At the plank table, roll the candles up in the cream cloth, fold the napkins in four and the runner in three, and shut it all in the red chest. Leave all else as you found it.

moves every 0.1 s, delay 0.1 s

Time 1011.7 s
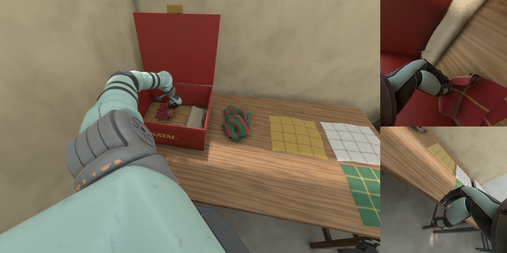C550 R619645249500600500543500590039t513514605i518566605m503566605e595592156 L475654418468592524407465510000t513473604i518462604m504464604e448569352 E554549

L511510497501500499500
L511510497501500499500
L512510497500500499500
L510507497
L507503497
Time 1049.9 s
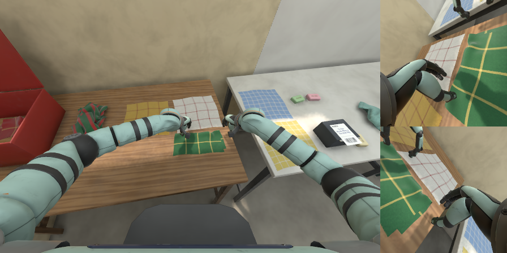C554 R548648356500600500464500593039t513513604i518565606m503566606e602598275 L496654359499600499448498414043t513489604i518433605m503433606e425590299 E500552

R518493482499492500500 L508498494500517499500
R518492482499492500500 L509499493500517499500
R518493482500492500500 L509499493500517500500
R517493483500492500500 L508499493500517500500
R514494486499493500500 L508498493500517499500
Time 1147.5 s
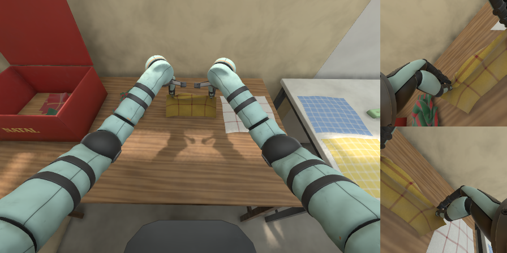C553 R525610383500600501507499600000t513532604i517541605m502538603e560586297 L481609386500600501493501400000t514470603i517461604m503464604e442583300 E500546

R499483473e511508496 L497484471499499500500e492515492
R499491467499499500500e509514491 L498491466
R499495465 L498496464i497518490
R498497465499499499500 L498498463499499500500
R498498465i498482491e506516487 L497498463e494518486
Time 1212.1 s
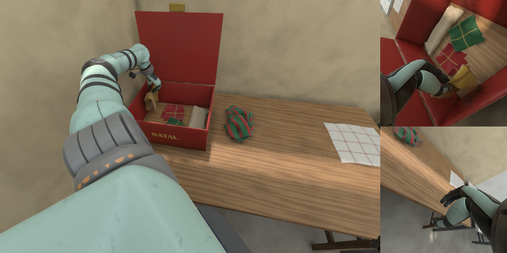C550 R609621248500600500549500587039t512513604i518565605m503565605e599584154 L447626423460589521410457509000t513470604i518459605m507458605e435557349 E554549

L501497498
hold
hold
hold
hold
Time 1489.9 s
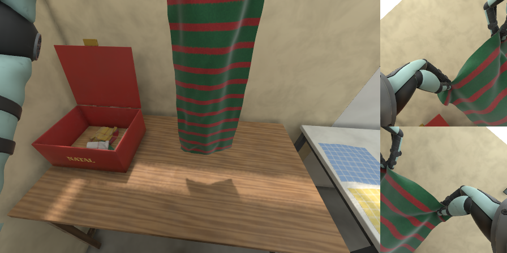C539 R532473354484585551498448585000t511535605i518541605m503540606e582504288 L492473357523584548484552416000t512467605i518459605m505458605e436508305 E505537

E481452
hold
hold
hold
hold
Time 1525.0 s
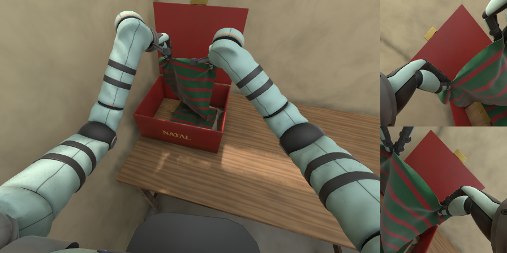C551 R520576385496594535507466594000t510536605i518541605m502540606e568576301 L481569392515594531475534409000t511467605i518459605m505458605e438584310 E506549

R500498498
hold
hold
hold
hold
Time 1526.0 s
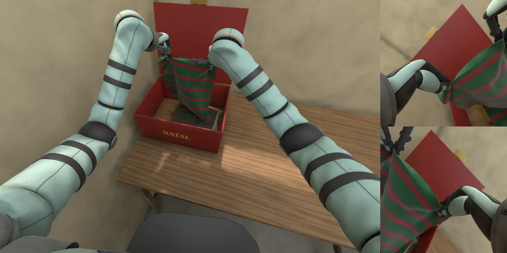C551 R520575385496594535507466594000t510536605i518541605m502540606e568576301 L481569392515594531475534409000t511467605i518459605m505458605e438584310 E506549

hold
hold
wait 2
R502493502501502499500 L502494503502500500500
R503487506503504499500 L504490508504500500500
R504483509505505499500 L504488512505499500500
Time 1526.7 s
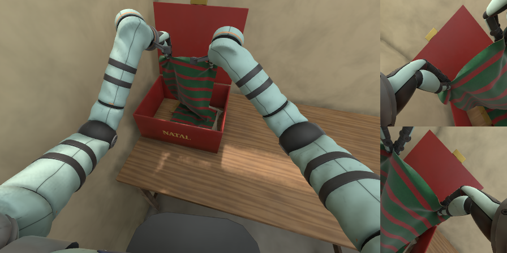C551 R521573387498593537510464593000t510536605i518541605m502540606e567574301 L482567394515593534475537410000t511467605i518459605m505458605e438582311 E506549

R505480510505506498500 L505487515506499499500
R506479511506507498500e495482506 L506486516506499499500
R505479511506507498500 L505485515506499500500
R505479510506507498500 L505484514506499499500
R505479509506506498500 L505483513506500499500
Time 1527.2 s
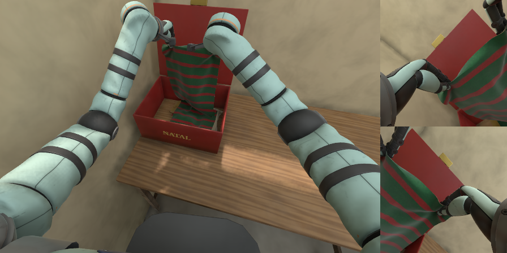C551 R524563394507589546520454587000t510536605i518541605m502540606e563566304 L485560404516589544477546414000t511467605i518459605m505458605e441576314 E506549

R504477509505504499500 L505481511506500499500
R503477508505502499500 L504479510506501499500
R503477507505501498500 L503479509505501498500
R504476507505501498500 L503479508505501498500
R503476506506501499500 L503478508506501499500
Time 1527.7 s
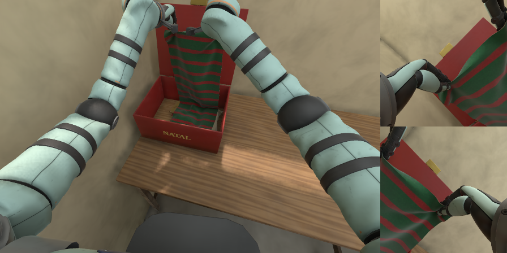C551 R526551400511584553522446581000t510536605i518541605m502540606e561558306 L487550410519584552478555419000t511467605i518459605m505458605e443568316 E506549

R503477506506501499500 L503479508506501499500
R504477507505501499500 L504479508505501499500
R504478508505501499500 L504480509505501499500
R504487511505501498500 L504490511505501498500
R505497513505501498500 L505500513505500498500
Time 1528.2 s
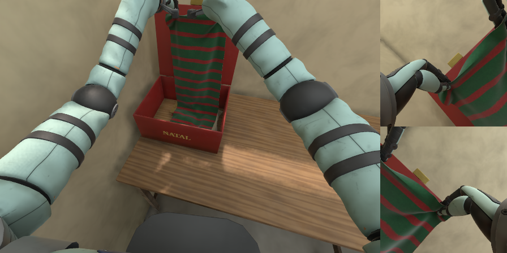C551 R527540406514578560522438575000t510536605i518541605m502540606e559550307 L489541417522578559477563425000t511467605i518459605m505458605e445560318 E506549

R504502511505500499500 L504504511504500499500
R503505507 L502505507503500500500
L501502502
R501499498501500500500
hold
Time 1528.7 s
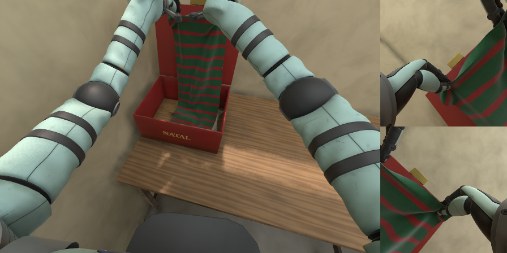C551 R529542409515575564522434572000t510536605i518541605m502540606e558550307 L490543421522575562478566428000t511467605i518459605m505458605e446559318 E506549

hold
hold
hold
hold
hold
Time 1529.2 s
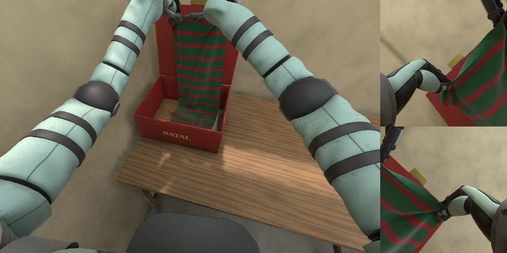C551 R529542410515575564522434572000t510536605i518541605m502540606e558550307 L490543421522575562478566428000t511467605i518459605m505458605e446559318 E506549

hold
hold
hold
hold
hold
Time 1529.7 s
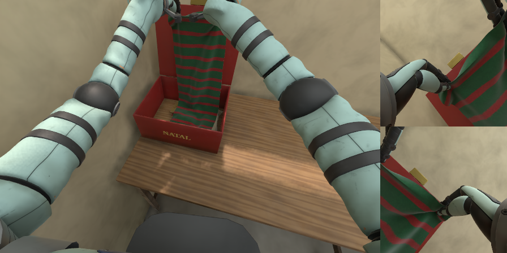C551 R529542410515575564521434572000t510536605i518541605m502540606e558550307 L490543421522575562478566428000t511467605i518459605m505458605e446559318 E506549

hold
hold
hold
hold
hold
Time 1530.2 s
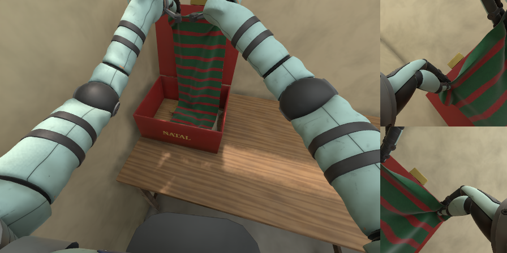C551 R529542410515575564521434572000t510536605i518541605m502540606e558550307 L490543421522575562478566428000t511467605i518459605m505458605e446559318 E506549

R500500498 L500500497
R500505496499500500500 L500504496499500500500
R499510493498500501500 L500510494497500500500
R499514491497500501500e505507500 L499514492496500500500
R499517490496500501500e504509500 L498516490496500501500
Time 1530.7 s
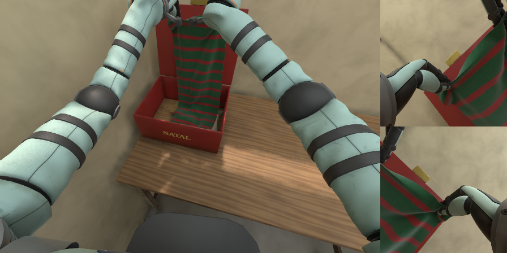C551 R528547408514577562522437574000t510536605i518541605m502540606e560553307 L490548419522577559478563426000t511467605i518459605m505458605e445563318 E506549

R498517489495501502500 L498518488496500501500
R497517488494500502500 L498517488495500501500
R498517487494500501500 L497516487494501502500
R498516486495500501500 L498516486494501502500
R497516486495500502500 L497517486495500502500
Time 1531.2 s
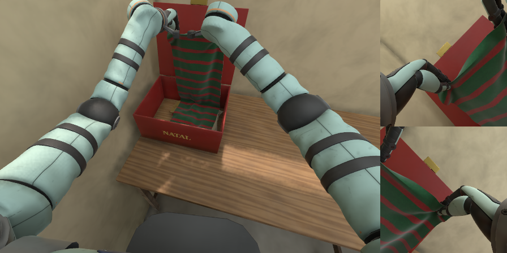C551 R527557401512583554524445580000t510536605i518541605m502540606e561561306 L488558413520583551476555420000t511467605i518459605m505458605e443571315 E506549

R497516486494500502500 L497516486495500502500
R497516486494500501500 L498516486494500501500
R497515485495500501500 L498516486494500501500
R498515485495501502500 L497515485494500502500
R498515485494501502500e500509497 L497514484494500502500
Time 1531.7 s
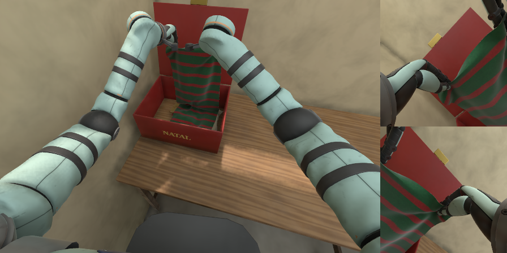C551 R525567394509589545526454585000t510536605i518541605m502540606e561569303 L486568405517589543475546415000t511467605i518459605m505458605e441578312 E506549

R497514484494500502500e501509497 L497514484494500502500
R497513485494500501500e503507497 L497513485495500502500
R498511488496500501500e504503499 L497511488496500501500
R499507491497500501500e504501500 L498506492497500501500
Re502499500 L500502495
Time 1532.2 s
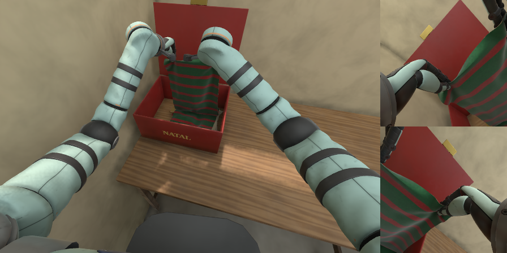C551 R523574387507593537527462589000t510536605i518541605m502540606e563573302 L484575399515592535473538411000t511467605i518459605m505458605e439584310 E506549

L501500498499500500500
hold
R500499498 L500498498
hold
hold
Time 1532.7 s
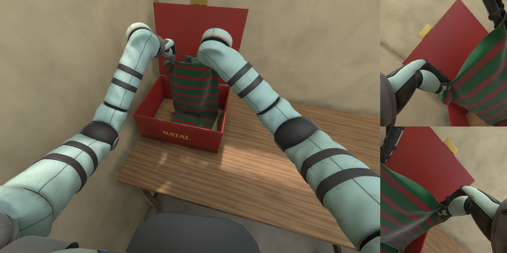C551 R523575387507593537527463589000t510536605i518541605m502540607e563573302 L484576398515593534473537411000t511467605i518459605m505458605e439584310 E506549

hold
hold
hold
hold
hold
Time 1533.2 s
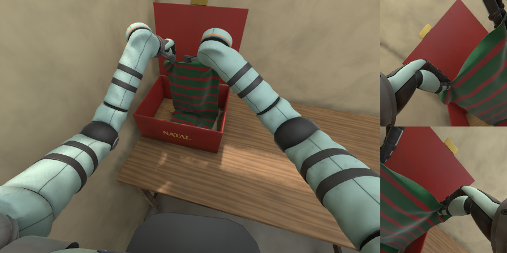C551 R523575387507593537527463589000t510536605i518541605m502540607e563573302 L484576398515593534473537411000t511467605i518459605m505458605e439584310 E506549

hold
hold
hold
hold
hold
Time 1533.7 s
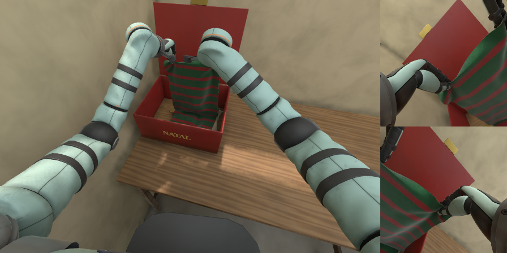C551 R523575387507593537527463589000t510536605i518541605m502540607e563573302 L484576398515593534473537411000t511467605i518459605m505458605e439584310 E506549

hold
hold
hold
hold
R499503494499500500500 L499503495
R498507490 L498507490498500501500
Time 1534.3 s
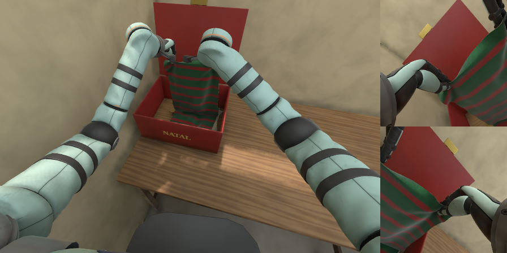C551 R522576386507593536527464589000t510536605i518541605m502540607e563573302 L484577398515593534473537411000t511467605i518459605m505458605e439585309 E506549

R498510487498500501500e505506498 L497510486497500501500
R497512485497500501500e508504498 L497512485497500501500
R497513484497500501500e505507497 L497514485497500501500
R497514484497500501500 L497513484497500501500
R497514484497500501500 L496514484497500501500
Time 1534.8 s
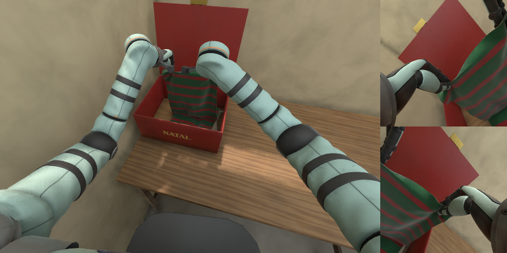C551 R521583379505595532527468591000t510536605i518541605m502540607e566578300 L482584390513595529473532409000t511467605i518459605m505458606e437591305 E506549

R496514484497500501500 L496514484497500501500
R496513484497500501500 L496513484497500501500
R497513484497500501500e503507496 L497513484497500501500
R497514484497500500500e507502498 L497514484497500501500
R497514485497500501500e504505497 L497514485497500501500
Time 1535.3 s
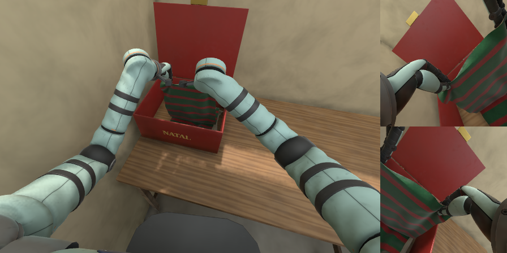C551 R518592370504596527528473592000t510536605i518541605m502540607e567584297 L480593382512596524473527408000t511467605i518459605m505458606e434599299 E506549

R497514484496500501500e500510494 L497513485497500501500
R497513485497500501500 L497513485497500501500
R497509488498500501500 L497510488498500501500
R498506491 L498506491499501501500
R499503495499500500500 L499502495
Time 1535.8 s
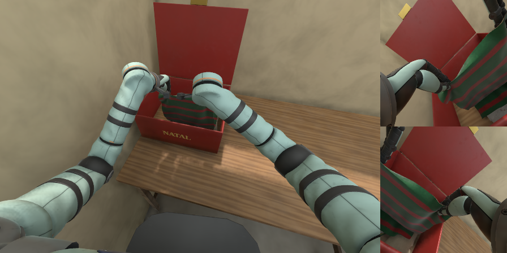C551 R516599364502597523528477593000t510536605i518541605m502540607e567590293 L478600375510597521472523407000t511467605i518459605m505458606e433603294 E506549

L500500498499500500500
R501498499
hold
hold
hold
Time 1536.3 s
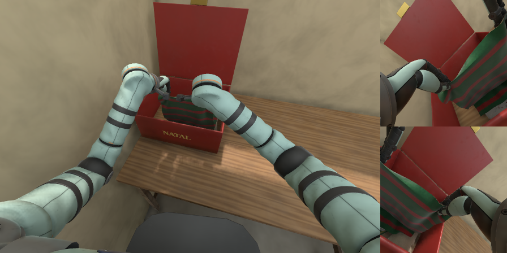C551 R516599363502597522528478593000t510536605i518541605m502540607e567590293 L478600375510597520472522407000t511467605i518459605m505458606e432604294 E506549

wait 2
R501499499 L501499499
R501504499499500500500 L501504499499500501500
R501510500497500501500 L501509500497500502500
R502513503495500502500 L502513503495500502500
R503515506494500502500 L502515506495500501500
R503516508495500501500 L503515508496500501500
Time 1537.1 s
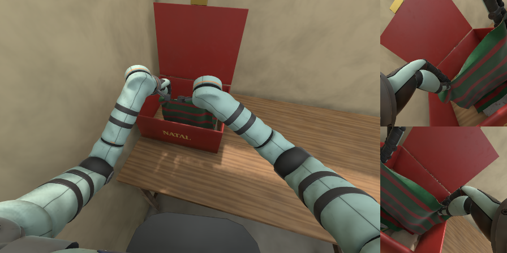C551 R517604365501599517528484595000t510536605i518541605m502540607e567590293 L478606376508599514471516406000t511467605i518459605m505458606e434603295 E506549

R503515509497500501500 L503515509496500501500
R504514510498500501500 L503514510
R504514511498500501500e502493504 L503513511499500501500
R504514511e501493504 L503513511499500501500
R504513511e499495503 L504513511
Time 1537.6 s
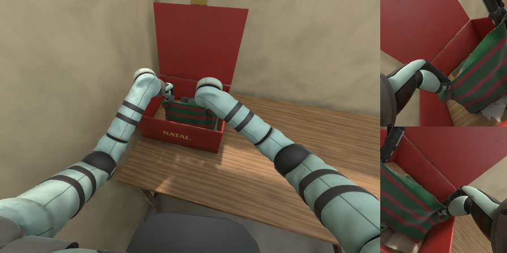C551 R518614371499599511529490595000t510536605i518541605m502540607e567588294 L480615382506599508471510405000t511467605i518459605m505458606e436600297 E506549

R503513510499500501500e498495504 L503514511499499500500
R503513510 L503513511
R504512512500500500500 L503513511
R504511512501500500500 L503511512502500500500
R504511512503500499500 L504510513503500500500
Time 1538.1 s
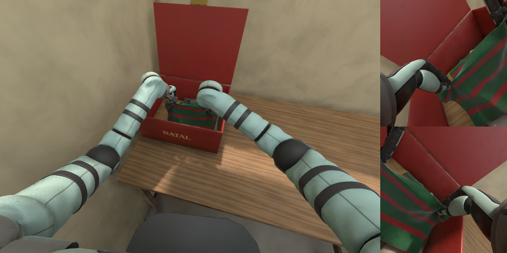C551 R520622378499600509529491595000t510536605i518541605m502540607e565586296 L481623389506600507472509404000t511467605i518459605m505458606e439597300 E506549

R504511513504500499500 L504510513503500499500
R504510514504500499500 L504510513504500499500
R503509513 L503510513504500499500
R503507509503500500500 L502507510503500499500
R503503506 L502504506
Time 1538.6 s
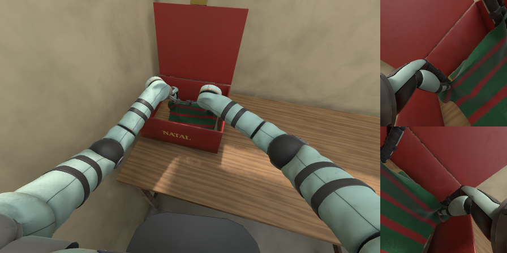C551 R522629386501599514529486595000t510536605i518541605m502540607e561583297 L483630397508599512472514405000t511467605i518459605m505458606e442594303 E506549

R501500502 L501500502502500500500
R500499499
hold
hold
hold
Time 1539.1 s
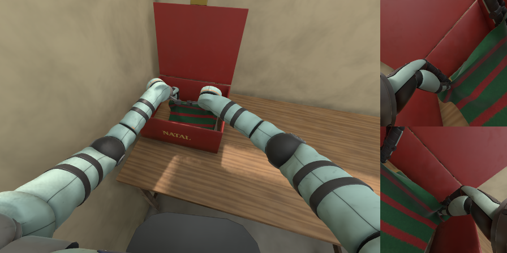C551 R522630387500599516529484595000t510536605i518541605m502540607e561583298 L484631399508599514472516405000t511467605i518459605m505458606e442593304 E506549

R501498499
hold
hold
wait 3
R501499502502499499500 L501499502501500500500
R502500505503499499500 L502500505502500499500
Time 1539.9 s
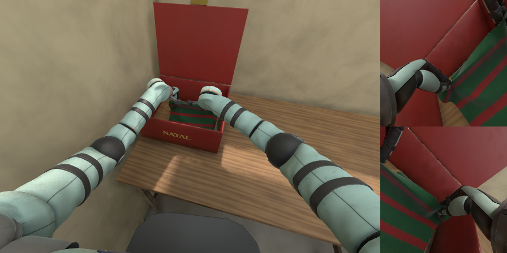C551 R523630388501599517528483595000t510536605i518541605m502540607e560583298 L484631400508599515472517406000t511467605i518459605m505458606e442593304 E506549

R503501507504500499500 L503501507503500499500
R503502509505500499500 L503501508504499499500
R504501510505499498500 L503501509505499498500
R504500510504499498500 L503501509505500498500
R503501510504499499500 L503501509504500499500
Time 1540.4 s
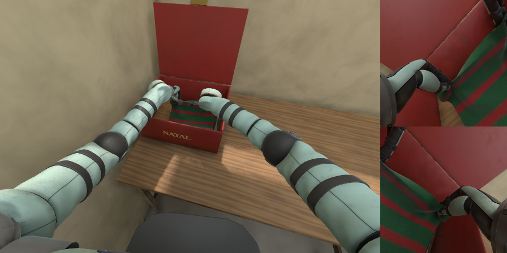C551 R524631394503597525526475593000t510536605i518541605m502540607e556581299 L485633405511597522473524407000t511467605i518459605m505458606e445590306 E506549

R504501509505499499500 L503500508504499499500
R504499507504500499500 L502500505504499499500
R502499503 L502499503
R501498500501500500500
hold
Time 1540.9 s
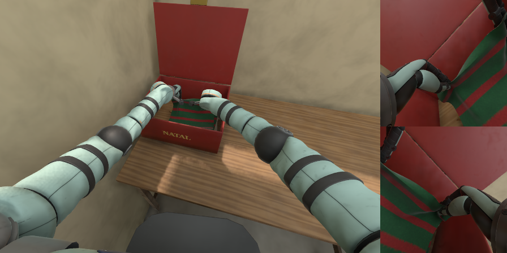C551 R525632398504595530526470592000t510536605i518541605m502540607e552578299 L487634409512596527474529408000t511467605i518459605m505458606e449586308 E506549

R501498498
L500498498
hold
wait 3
R501498497
L500497497
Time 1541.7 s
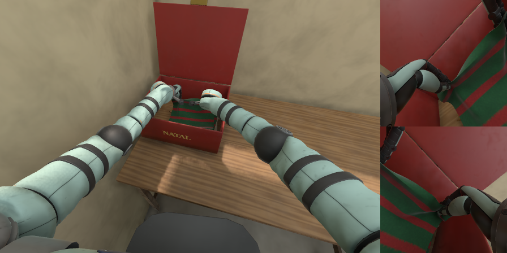C551 R525632398504595530526470592000t510536605i518541605m502540607e552578299 L487634409512596527474529408000t511467605i518459605m505458606e449586308 E506549

R500498497
hold
hold
hold
R501498495500501500500 L501498497500501500500
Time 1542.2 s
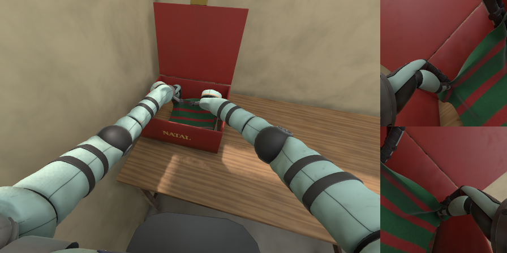C551 R525632398504595530526470592000t510536605i518541605m502540607e552579299 L487634409512596527474529408000t511467605i518459605m505458606e448586308 E506549

R502498493499502500500 L501499497500503500500
R502498492499504501500 L502499496499504500500
R502499491498505501500 L503498496499504501500
R502500490498504500500 L502499496499504501500
R501499490499504500500 L502499495499504500500
